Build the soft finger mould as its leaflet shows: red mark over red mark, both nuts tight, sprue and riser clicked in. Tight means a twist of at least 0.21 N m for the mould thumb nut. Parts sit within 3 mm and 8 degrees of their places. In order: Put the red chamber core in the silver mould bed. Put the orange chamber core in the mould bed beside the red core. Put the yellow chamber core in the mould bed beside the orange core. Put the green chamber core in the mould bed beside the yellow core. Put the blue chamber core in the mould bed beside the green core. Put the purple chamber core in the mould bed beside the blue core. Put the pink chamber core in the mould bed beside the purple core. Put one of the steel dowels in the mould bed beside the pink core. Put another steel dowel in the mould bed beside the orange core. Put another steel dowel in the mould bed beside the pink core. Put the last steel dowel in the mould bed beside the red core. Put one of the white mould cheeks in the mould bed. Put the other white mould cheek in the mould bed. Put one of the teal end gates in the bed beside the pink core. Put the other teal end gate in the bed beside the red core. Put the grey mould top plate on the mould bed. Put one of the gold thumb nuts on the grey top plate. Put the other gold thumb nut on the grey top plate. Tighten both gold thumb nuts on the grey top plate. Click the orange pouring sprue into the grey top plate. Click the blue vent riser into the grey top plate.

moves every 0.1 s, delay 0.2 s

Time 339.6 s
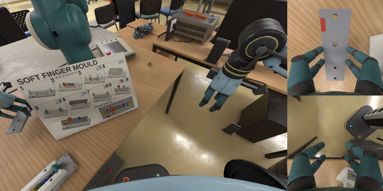C553 R564583309500600500441500419048t519468631i519532631m481532631r481468631e625550269 L355617315500600500596500527054t519535630i519465631m481465631r481535631e376550243

L520474502500447499500
L519474502500447499500e501493501
L520475502499447500500e501492502
L520474502499447500500e501493502
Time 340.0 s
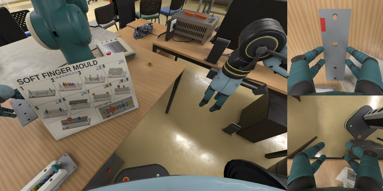C553 R564583309500600500441500419048t519468631i519532631m481532631r481468631e625550269 L362608316500600500559500581054t519535630i519465631m481465631r481535631e376549241

L520474502500446500500e501494503
L519474502500447499500
L518476502500449499500
L516478501500455499500
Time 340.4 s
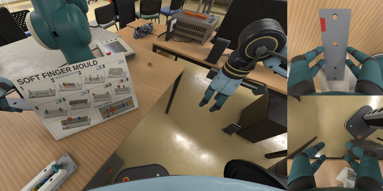C553 R564583309500600500441500419048t519468631i519532631m481532631r481468631e625550269 L369599317500600500496500600054t519535630i519465631m481465631r481535631e376546241

L512485501500470500500
L506492500499485500500
hold
hold
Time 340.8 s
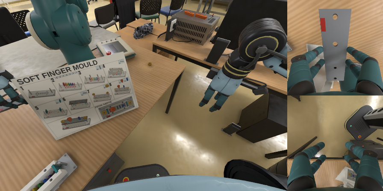C553 R564583309500600500441500419048t519468631i519532631m481532631r481468631e625550269 L374591318500600501444500583054t519535630i519465631m481465631r481535631e376545242

hold
hold
B500498506
B501494516
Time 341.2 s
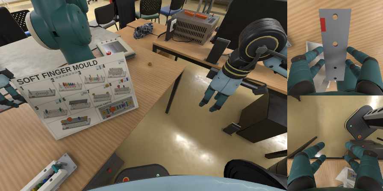C553 R564583309500600500441500419048t519468631i519532631m481532631r481468631e625550269 L375591318500600500440500580054t519535630i519465631m481465631r481535631e376545242

B502490528
B504486538
B505483548
B505480557
